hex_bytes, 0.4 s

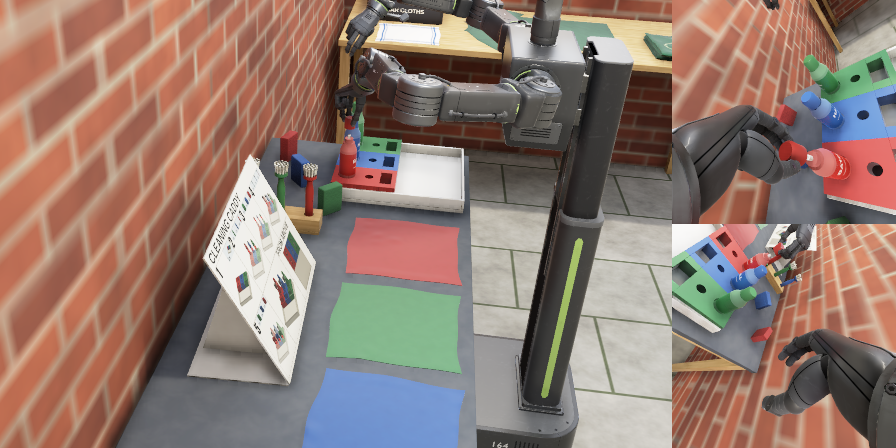R 88 724 2298, -38 91 19, -46 0 -89, 50, tips 12 8 104, 20 71 106, 6 71 105, -8 34 55, -18 32 50. L 70 785 1899, -11 99 -4, 47 1 -88, 19, tips 13 -22 104, 20 -55 105, 4 -53 105, -8 -37 47, -18 -35 43. Base. Camera 996, 2 50 87, 100 -4 0

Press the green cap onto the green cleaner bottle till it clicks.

8018047FE8008008005FE800800800800800800800800800800800800800800800807801836808800806F1D7F385C8388067D48168007DA810800800800800800800800800800
